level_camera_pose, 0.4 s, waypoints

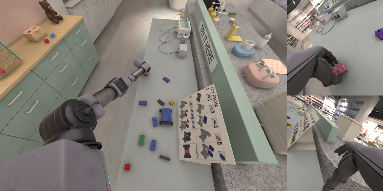R 345 579 -257, 1 96 26, 76 -18 63, 96, tips 15 -12 123, 26 105 124, 5 106 125, -16 106 122, -40 102 103. L 24 748 746, 0 100 0, -42 0 -91, 38, tips 15 -21 125, 23 -74 126, 5 -73 125, -11 -40 66, -27 -38 60. Base. Head 68 57. Camera 770, 0 84 54, 100 0 0
R586645186501596526576482563096t500500500i500500500m500500500r500500500l500500500 L506687436500600500458500409038t500500500i500500500m500500500r500500500l500500500 B500500500 E500500

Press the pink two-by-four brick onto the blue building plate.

R586645186501597526576483563096 L506687437500600500457500410027t500493500i499505500m500505500
